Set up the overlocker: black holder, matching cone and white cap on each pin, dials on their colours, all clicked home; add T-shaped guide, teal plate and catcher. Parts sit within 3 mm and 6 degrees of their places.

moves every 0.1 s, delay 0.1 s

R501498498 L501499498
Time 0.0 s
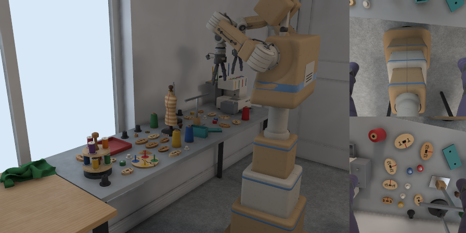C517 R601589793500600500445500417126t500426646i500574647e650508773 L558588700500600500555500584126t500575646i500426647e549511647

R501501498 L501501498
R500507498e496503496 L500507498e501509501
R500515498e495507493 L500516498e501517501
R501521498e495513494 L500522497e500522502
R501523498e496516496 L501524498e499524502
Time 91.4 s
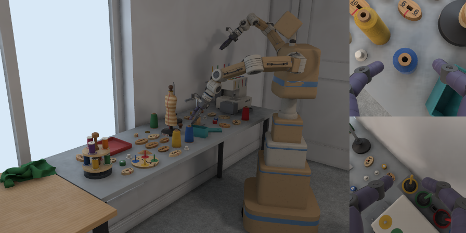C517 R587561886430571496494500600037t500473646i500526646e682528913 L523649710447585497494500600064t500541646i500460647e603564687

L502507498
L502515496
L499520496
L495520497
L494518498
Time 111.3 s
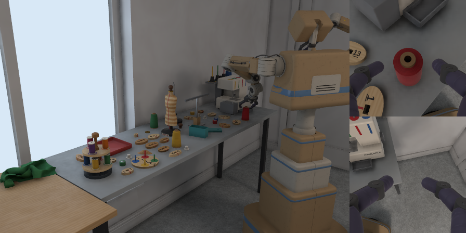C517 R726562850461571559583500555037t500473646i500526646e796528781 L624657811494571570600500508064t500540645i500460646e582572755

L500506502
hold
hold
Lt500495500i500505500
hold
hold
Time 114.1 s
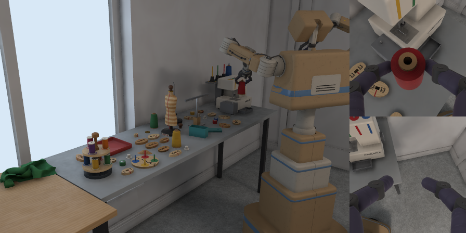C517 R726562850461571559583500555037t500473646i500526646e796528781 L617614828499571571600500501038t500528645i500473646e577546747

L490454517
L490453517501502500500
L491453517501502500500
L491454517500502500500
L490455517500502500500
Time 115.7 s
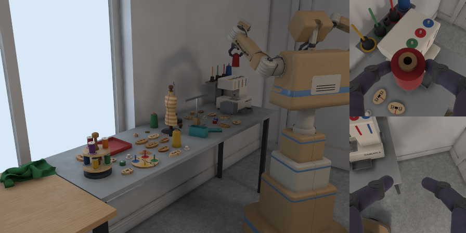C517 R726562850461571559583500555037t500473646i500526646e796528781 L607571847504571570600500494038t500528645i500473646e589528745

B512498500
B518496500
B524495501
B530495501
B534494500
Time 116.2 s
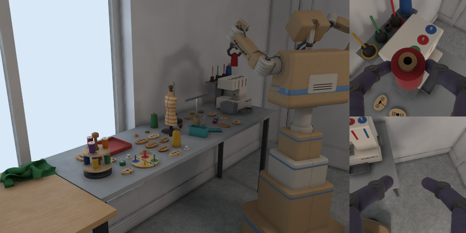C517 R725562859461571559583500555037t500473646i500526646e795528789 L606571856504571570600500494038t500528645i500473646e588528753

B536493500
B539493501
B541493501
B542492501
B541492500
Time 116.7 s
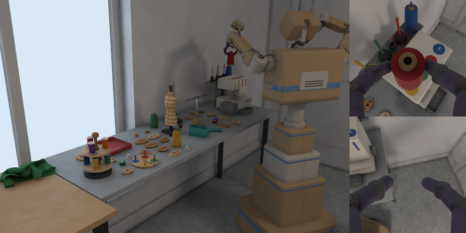C517 R721561880461571559583500555037t500473646i500526646e792528810 L602570877504571571600500494038t500528645i500473646e584528773

B539493500
B538493501
B534494501
B529494500
B524495500
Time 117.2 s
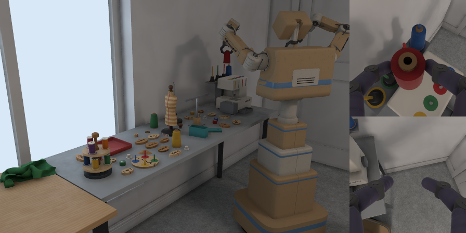C517 R718562900461571559583500556037t500473646i500526646e788528831 L599571897504571570600500494038t500528645i500473646e581528794

B519497500
B513498500
hold
hold
hold
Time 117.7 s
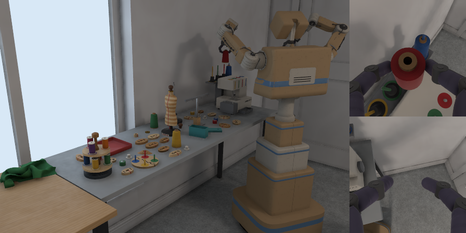C517 R716562909461571558583500556037t500473646i500526646e787528840 L598571906504571570600500494038t500528645i500473646e579528803

hold
hold
hold
hold
hold
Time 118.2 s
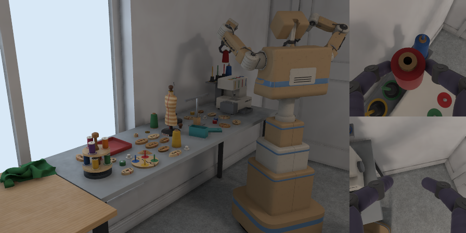C517 R716562909461571559583500556037t500473646i500526646e787528840 L598571906504571570600500494038t500528645i500473646e580528803

hold
hold
L499499500
L499500512
L499502525
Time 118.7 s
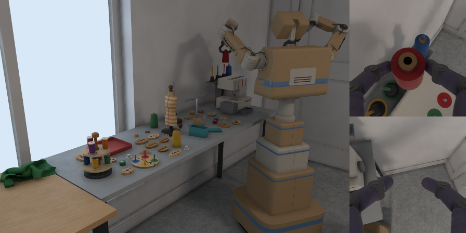C517 R717562909461571559583500556037t500473646i500526646e787528840 L598571906504571570600500494038t500528645i500473646e580528803

L499503526501501500500
L500504520
L500505512
L500506505
L500506501
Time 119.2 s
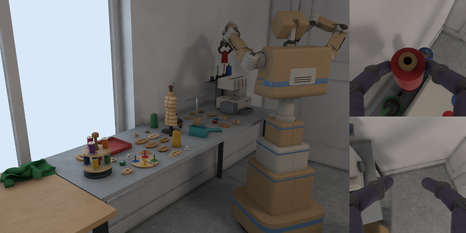C517 R717562909461571559583500556037t500473646i500526646e787528840 L598573918505571570600500493038t500528645i500473646e593534813

L499506499
L499511497
L499517497
L499524497
L500529497
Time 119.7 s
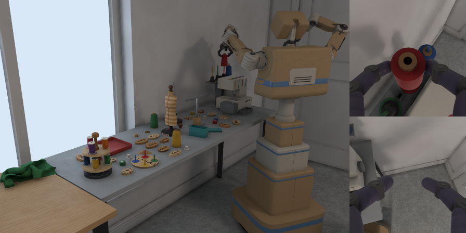C517 R716562909461571559583500556037t500473646i500526646e787528840 L598581919505570571600500493038t500528645i500473646e590537813

L500531497
L499531498
L499531498
L499530497
L500524497
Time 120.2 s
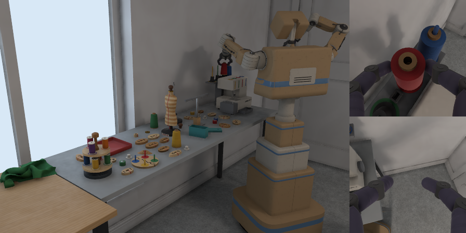C517 R717562909461571559583500556037t500473646i500526646e787528840 L598599919505570571600500493038t500528645i500473646e584545814

L500517498
L500508498
hold
L499501497
hold
L499501498t500483495i500524492
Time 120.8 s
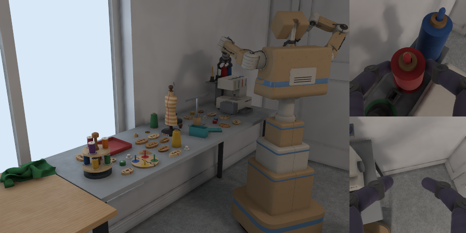C517 R717562909461571559583500556037t500473646i500526646e787528840 L598605919505570571600500493038t500528645i500473646e582549815

Lt500494499i500509498
Lt500501500i500499500
Lt500503500i500497500
Lt500505500i500495500
Lt500505500i500494500
Lt500504500
Lt500501500
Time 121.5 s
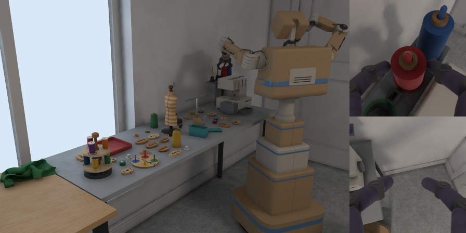C517 R716562909461571559583500556037t500473646i500526646e787528840 L598606919505570571600500493049t500534646i500468646e582549815

L500496498i500499500
L499486498
L499475497
L496467491
L492464483500499500500
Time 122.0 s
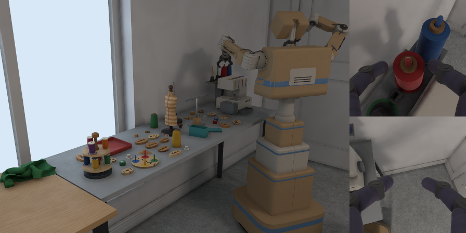C517 R716562909461571559583500556037t500473646i500526646e787528840 L598600919505570571600500493052t500535646i500466646e583546814

L485465472500498500500
L480469464500498500500
L479473460499498500500
L478475458499497500500
L478477458499497500500
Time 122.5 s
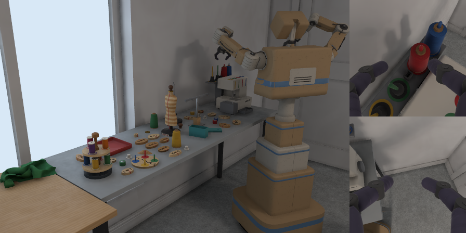C517 R716562908461571559583500556037t500473646i500526646e787528840 L590583904502570571600500497052t500535646i500466646e571534801

L476478457499497500500
L476479457499497500500
L477480457499497500500
L477480456499497500500
L477481457499497500500
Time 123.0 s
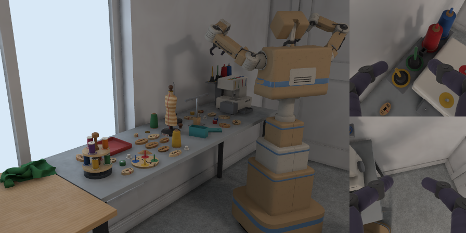C517 R716562908461571559583500556037t500473646i500526646e787528840 L577571881498570571600500503052t500535646i500466646e557529781

L476481456499497500500
L478483458499498500500
L482489465499498500500e492502472
L486494473e495500477
L493497486e498499488
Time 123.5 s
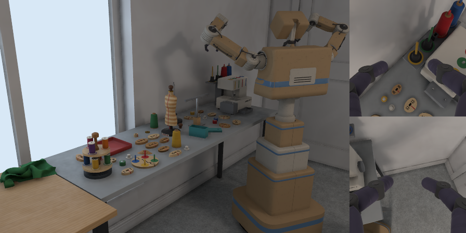C517 R716561908461571559583500556037t500473646i500526646e787528840 L565562859495570571600500507052t500535646i500466646e550530762

L498498496
hold
L501499499
B500500501
B500503507
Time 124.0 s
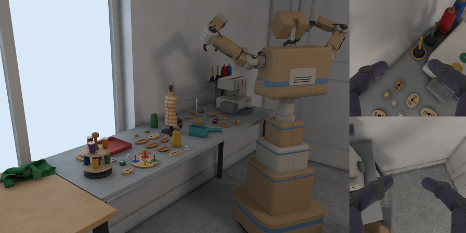C517 R716562909461571559583500556037t500473646i500526646e787528840 L563562855495571570600500507052t500535646i500466646e549530759

B499508518
B497513531
B496517543
B496522554
B495526562
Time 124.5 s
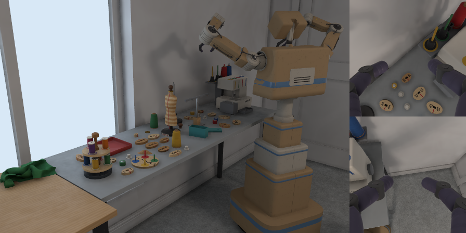C517 R699562909456571555578500563037t500473646i500526646e776528847 L551562842488571570599500516052t500535646i500466646e546530744

B494528567
B493529572
B493530574
B493531575
B493529572
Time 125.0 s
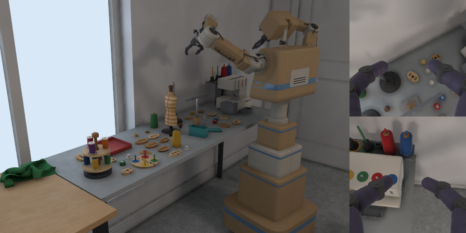C517 R654562901445571543561500579037t500473646i500526646e739528860 L526562802473571565592500539052t500535646i500466646e544530701

B494526565
B495524558
B496520548
B497515537
B498510526
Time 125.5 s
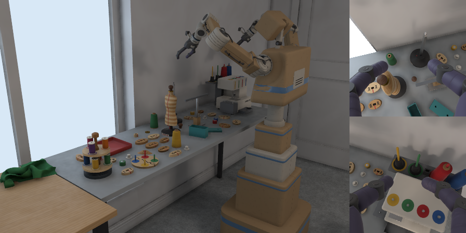C517 R607561880435571527538500592037t500473646i500526646e704528863 L509562750456571556579500562052t500535646i500466646e552530663

B499505513
B500503507
B503505513
B505510526
B507514539
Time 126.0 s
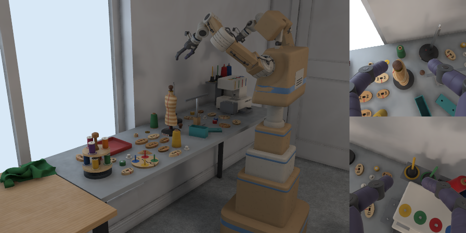C517 R598562875433571523533500595037t500473646i500526646e693528863 L508562740453571553575500566052t500535646i500466646e555530653

B509519550
B510522558
B512525566
B512526571
B513528575
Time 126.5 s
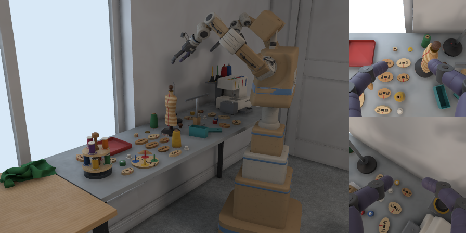C517 R560562853430571509512500599037t500473646i500526646e658528862 L500562702443571542560500580052t500535646i500466646e565530629

B513528574
B512528573
B511526568
B511523561
B510520554
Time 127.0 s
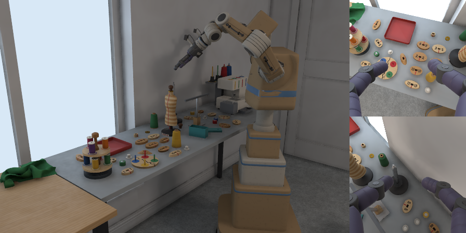C517 R519562813431571489485500599037t500473646i500526646e611528848 L503562651434571525535500594052t500535646i500466646e586530599

B507516543
B505511530
B504507519
hold
hold
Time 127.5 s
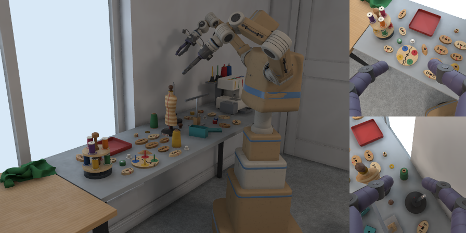C517 R503561787433571479470500595037t500473646i500526646e588528837 L511562625431571515521500598052t500535646i500466646e600530585

hold
hold
hold
R496509497500501500500t500498500i500503500
R490522495t500487500i500514500
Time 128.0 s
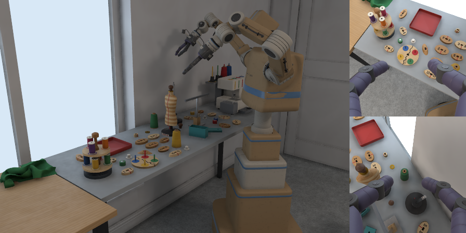C517 R503561788433571479470500595037t500473646i500526646e588528836 L511562626431571515521500598052t500535646i500466646e600530585

R486534493500502500500t500487500
R484542492500503500500
R483548491500504501500
R483548491500504501500
R483548491500504501500e477515491
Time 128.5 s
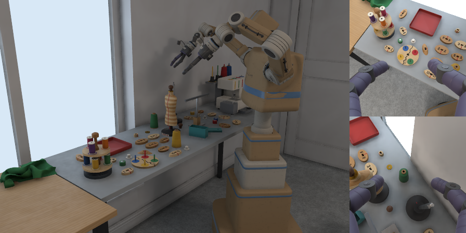C517 R495579784432571482474500597062t500460646i500539647e579534835 L510562626431571515521500598052t500535646i500466646e599530586

R483548491499504501500e477514488
R483549492499504500500e475518486
R483549492500504500500
R483548492500504501500
R483549492500505501500
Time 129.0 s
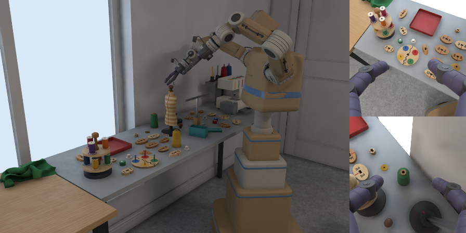C517 R485606779431572487481500598063t500460646i500540646e566543828 L511562626431571515521500598052t500535646i500466646e600530586

R482548492500505501500
R483547492500504501500
R484548492500503501500
R485545493500503501500
R488538495
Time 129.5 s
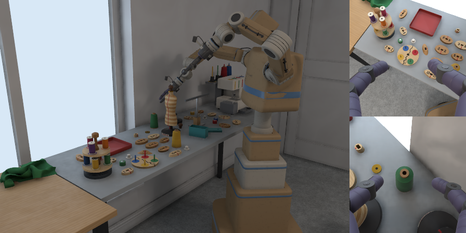C517 R474637774430571493490500600064t500460646i500540646e554559817 L511562626431571515521500598052t500535646i500466646e600530585

R491528496499502501500
R496515498
hold
hold
hold
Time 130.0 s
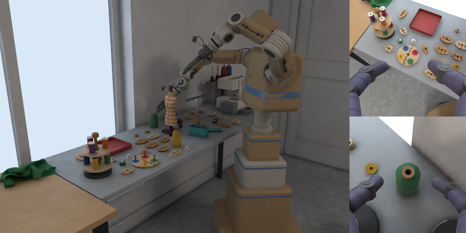C517 R470650772430571495493500600064t500460646i500540646e551568811 L511562626431571515521500598052t500535646i500466646e600530585

R496506501
R492514501
R491518500
R491517500
R493515500
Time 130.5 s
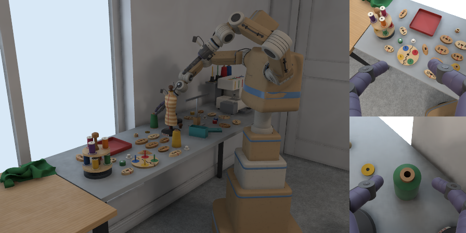C517 R467654772430571495493500600064t500460646i500540646e550572808 L511562626431571515521500598052t500535646i500466646e600530585

R495511500
R498506500
hold
hold
hold
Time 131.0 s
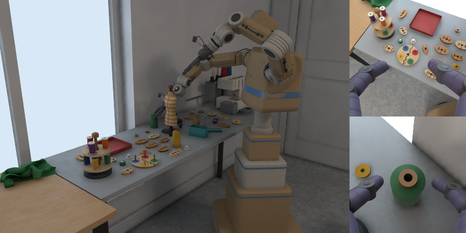C517 R464661772430571495493500600064t500460646i500540646e549577804 L511562626431571515521500598052t500535646i500466646e600530585

Rt500505500i500495500
hold
Rt500505500i500495500
Rt500505500i500495500
Rt500505500i500495500
Rt500505500i500495500
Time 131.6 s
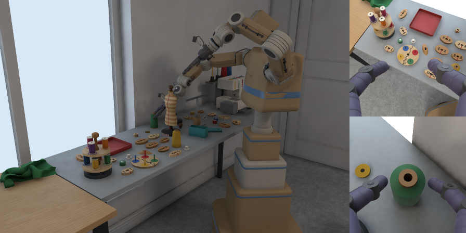C517 R464661772430571495493500600051t500466646i500534647e549577805 L511562626431571515521500598052t500535646i500466646e600530585

Rt500505500i500495500
Rt500505500i500495500
Rt500505500i500495500
Rt500504499i500495499
Rt500511497i500482495
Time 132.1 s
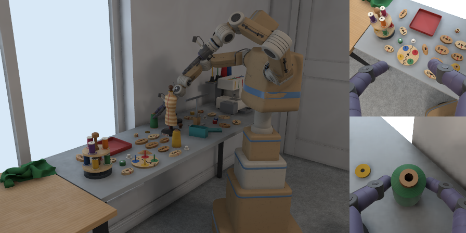C517 R464661772430571495493500600041t500472646i500529647e549577805 L511562626431571515521500598052t500535646i500466646e600530585

Rt500519493i500471489
R501492501t500522492i500467487
R502480501t500523492
R504466503t500522492
R506455505
R508450507i500467487e504465513
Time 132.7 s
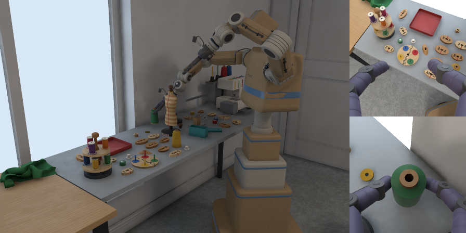C517 R465651773429571495493500600038t500473646i500528646e549572808 L511562626431571515521500598052t500535646i500466646e600530585

R509447509e508465514
R510448510
R510448510501501500500
R510447509
R510447509
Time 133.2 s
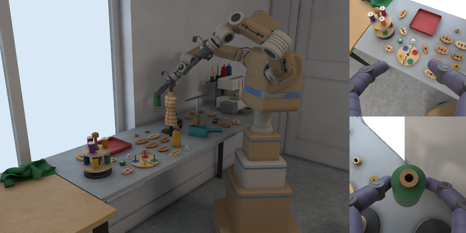C517 R469623777429570496494499600038t500473646i500528646e555554817 L511562626431571515521500598052t500535646i500466646e600530585

R510447509
R510446510
R510448510500501499500
R510446510
R510447510e514475499
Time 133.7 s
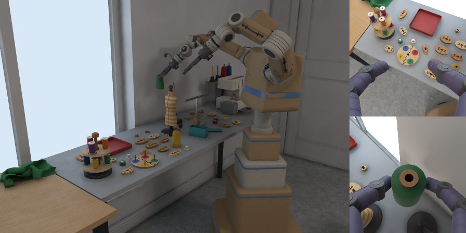C517 R474595783429571496494500600038t500473646i500528646e563539822 L511562626431571515521500598052t500535646i500466646e600530585

R510449509e514476498
R510455509e511481497
R509464507e509485497
R506477505
R503489503
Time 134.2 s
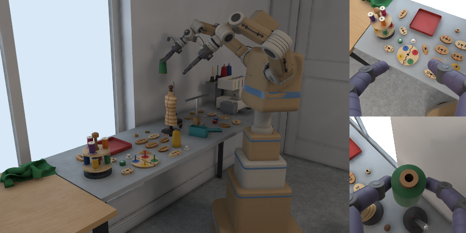C517 R479571787429571496494500600038t500473646i500528646e571528822 L511562626431571515521500598052t500535646i500466646e600530585

R501497501
hold
hold
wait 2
B497496496
B491490487
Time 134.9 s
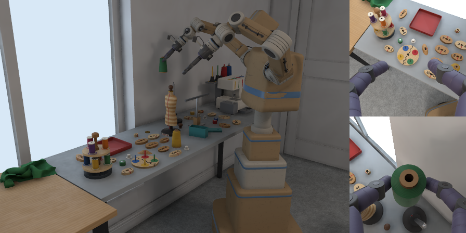C517 R479571787429571497495499600038t500473646i500528646e571527822 L511562626431571515521500598052t500535646i500466646e600529585

B483483478
B477476469
B472470462
B467466456
B463462451
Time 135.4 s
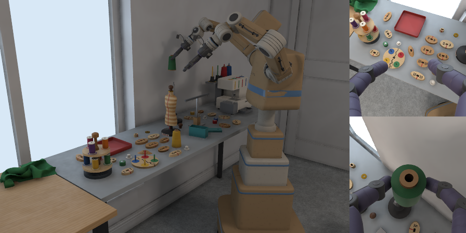C517 R494570808429571502503499600038t500473646i500528646e592527838 L512562644432571520529500596052t500535646i500466646e598529600

B460459447
B458458445
B457458444
B458458444
B462461449
